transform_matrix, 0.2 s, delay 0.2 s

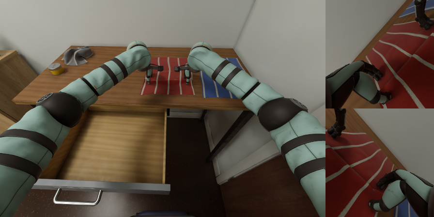R 732 -120 132, 1 0 -100, 100 -3 1, 36, tips 12 15 104, 18 63 105, 4 64 105. L 739 68 132, 1 0 -100, -100 3 -1, 41, tips 13 -13 104, 18 -66 105, 3 -67 105. Base. Head 0 36. Camera 213 0 532, 64 0 -77, 0 -100 0
right matrix: 0.030 0.999 0.011 0.732 1.000 -0.030 0.000 -0.120 0.000 0.011 -1.000 0.132; gripper: 0.036; thumb: 0.012 0.015 0.104; index: 0.018 0.063 0.105; middle: 0.004 0.064 0.105
left matrix: -0.032 -0.999 0.012 0.739 -0.999 0.032 -0.003 0.068 0.002 -0.012 -1.000 0.132; gripper: 0.041; thumb: 0.013 -0.013 0.104; index: 0.018 -0.066 0.105; middle: 0.003 -0.067 0.105
base: 0.000 0.000 0.000
head: 0.001 0.621

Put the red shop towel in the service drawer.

right matrix: 0.031 0.999 0.011 0.732 1.000 -0.031 -0.001 -0.120 0.000 0.011 -1.000 0.128; gripper: 0.019; thumb: 0.013 0.027 0.102; index: 0.018 0.056 0.104; middle: 0.004 0.061 0.104
left matrix: -0.032 -0.999 0.010 0.740 -0.999 0.032 -0.002 0.068 0.002 -0.010 -1.000 0.128; gripper: 0.026; thumb: 0.013 -0.022 0.104; index: 0.017 -0.059 0.104; middle: 0.003 -0.063 0.104
base: 0.000 0.000 -0.001
